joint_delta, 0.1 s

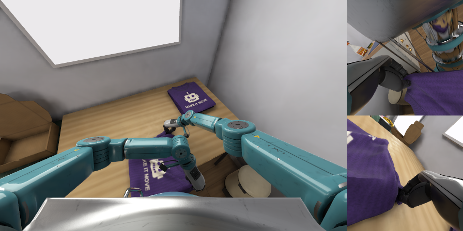R joints 58 -2 -101 27 -39 30 94, 507 32 16, 4 14 -99, 29 95 15, 0, tips 15 42 123, 21 52 125, 5 53 125. L joints 47 8 -90 95 74 -65 -56, 194 -84 95, 0 0 -100, 73 69 0, 1, tips 14 -41 124, 21 -57 126, 4 -56 125. Torso joints 399. Base. Head 0 52. Camera 114 0 689, 62 0 -79, 0 -100 0

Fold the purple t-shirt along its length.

R494493504483501505489500t501497501i500501500m500501500 L509511508535497490532499t502494498i500507498m500503499 B500500500
